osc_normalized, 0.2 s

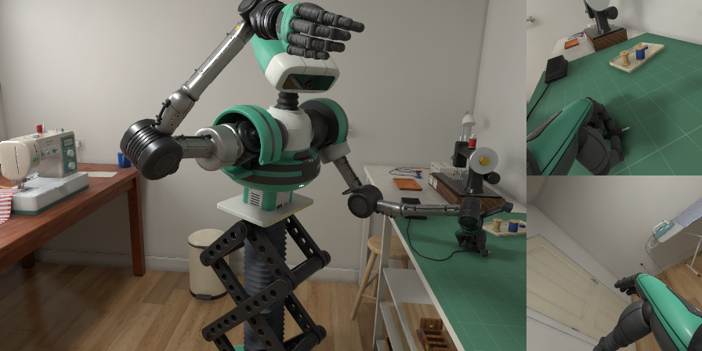R 425 -421 621, 94 27 -20, 26 -96 -9, 96, tips 15 -12 123, 21 106 124, 4 106 125, -13 107 122, -28 104 102. L 562 357 -4, 34 16 -93, 44 -90 0, 2, tips 18 -33 105, 19 -56 107, 6 -43 73, -10 -40 65, -21 -39 58. Base. Camera 712 -1035 555, -57 78 -25, 81 59 1

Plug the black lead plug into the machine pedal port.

[0.000, 0.000, 0.000, 0.000, 0.000, 0.000, -1.00, 0.000, 0.000, 0.000, 0.000, 0.000, 0.000, 0.000, 0.000, 0.000, 0.000, 0.000, 0.000, 0.000, 0.000, 0.000, 0.000, 0.000, 0.000, 0.000, 0.000, 0.000, 1.00, 0.003, -0.042, -0.022, 0.008, 0.037, -0.025, 0.000, 0.000, -0.010, 0.000, 0.000, -0.009, -0.001, 0.003, -0.010, 0.000, 0.000, 0.000]
